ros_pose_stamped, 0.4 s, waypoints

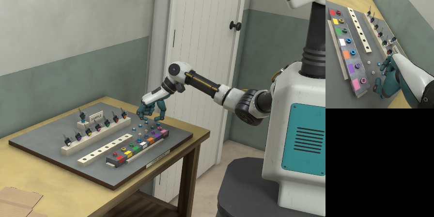R 510 -528 65, 0 0 -100, 93 38 0, 12, tips 18 28 107, 17 66 108, 6 44 74, -10 40 66, -22 39 60. Base. Camera 79 1024 773, 23 -90 -38, -96 -28 9
pose: {position: {x: 0.5102, y: -0.5280, z: 0.0645}, orientation: {x: -0.557, y: -0.830, z: 0.000, w: 0.002}}
gripper: {position: 0.0118}
thumb: {thumb_x: 0.0178, thumb_y: 0.0279, thumb_z: 0.1067}
index: {index_x: 0.0174, index_y: 0.0658, index_z: 0.1076}
middle: {middle_x: 0.0065, middle_y: 0.0436, middle_z: 0.0741}
ring: {ring_x: -0.0100, ring_y: 0.0403, ring_z: 0.0657}
little: {little_x: -0.0217, little_y: 0.0392, little_z: 0.0595}
base: {forward: 0.0000, left: 0.0000, turn_left: 0.000}

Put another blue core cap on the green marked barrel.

pose: {position: {x: 0.5112, y: -0.5585, z: 0.0414}, orientation: {x: -0.578, y: -0.816, z: 0.003, w: 0.002}}
gripper: {position: 0.0120}
thumb: {thumb_x: 0.0177, thumb_y: 0.0278, thumb_z: 0.1067}
index: {index_x: 0.0172, index_y: 0.0657, index_z: 0.1075}
middle: {middle_x: 0.0065, middle_y: 0.0437, middle_z: 0.0739}
ring: {ring_x: -0.0100, ring_y: 0.0408, ring_z: 0.0653}
little: {little_x: -0.0210, little_y: 0.0392, little_z: 0.0589}
